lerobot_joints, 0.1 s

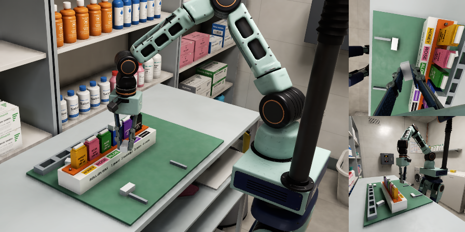R joints 14 38 45 105 -34 52 -65, 481 168 147, 0 0 -100, 92 39 0, 24. Torso joints 435. Base. Camera -249 1133 847, 44 -78 -44, -85 -52 6
{"j1.pos": 13.8, "j2.pos": 37.6, "j3.pos": 45.4, "j4.pos": 104.9, "j5.pos": -33.9, "j6.pos": 51.8, "j7.pos": -65.4, "grip.pos": 17, "t1.pos": 435.5, "forward.pos": 0.0, "left.pos": 0.0, "turn_left.pos": 0.0}

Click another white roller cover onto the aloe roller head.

{"j1.pos": 12.5, "j2.pos": 39.0, "j3.pos": 43.4, "j4.pos": 96.8, "j5.pos": -31.6, "j6.pos": 56.6, "j7.pos": -62.0, "grip.pos": 1, "t1.pos": 435.4, "forward.pos": 0.0, "left.pos": 0.0, "turn_left.pos": 0.0}
